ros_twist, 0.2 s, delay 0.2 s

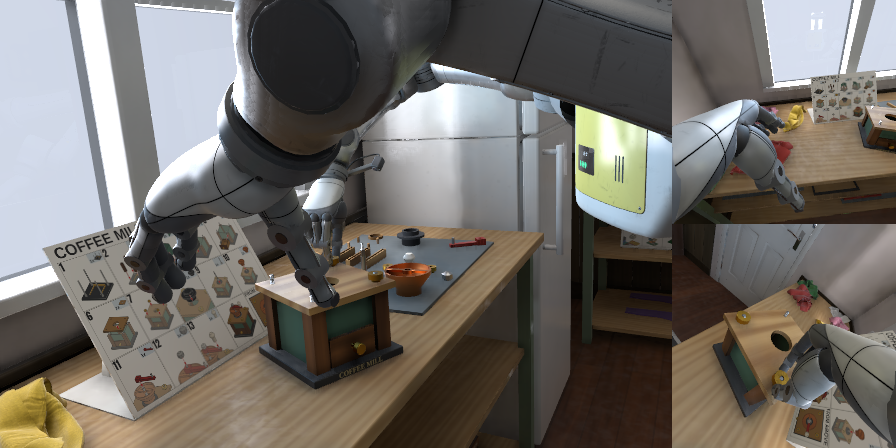R 530 -249 158, 0 0 -100, 41 91 0, 10, tips 15 32 134, 17 68 135, 7 48 67, -11 47 60. L 582 419 342, -9 -50 -86, -94 33 -10, 104, tips 9 10 133, 25 -112 135, 6 -113 135, -11 -113 131. Base. Camera 514 845 473, 0 -97 -23, -100 2 -8

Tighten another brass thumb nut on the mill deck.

right_twist: {linear: {x: 0.008, y: 0.000, z: -0.004}, angular: {x: 0.01, y: 0.01, z: 0.28}}
right_gripper: {position: 0.011}
right_thumb: {thumb_x: 0.000, thumb_y: -0.020, thumb_z: 0.005}
right_index: {index_x: 0.004, index_y: 0.021, index_z: 0.005}
right_middle: {middle_x: 0.000, middle_y: 0.000, middle_z: 0.000}
right_ring: {ring_x: 0.000, ring_y: 0.000, ring_z: 0.000}
left_twist: {linear: {x: 0.000, y: 0.000, z: 0.000}, angular: {x: 0.00, y: 0.00, z: 0.00}}
left_gripper: {position: 0.104}
left_thumb: {thumb_x: 0.000, thumb_y: 0.000, thumb_z: 0.000}
left_index: {index_x: 0.000, index_y: 0.000, index_z: 0.000}
left_middle: {middle_x: 0.000, middle_y: 0.000, middle_z: 0.000}
left_ring: {ring_x: 0.000, ring_y: 0.000, ring_z: 0.000}
cmd_vel: {linear: {x: 0.000, y: 0.000}, angular: {z: 0.00}}
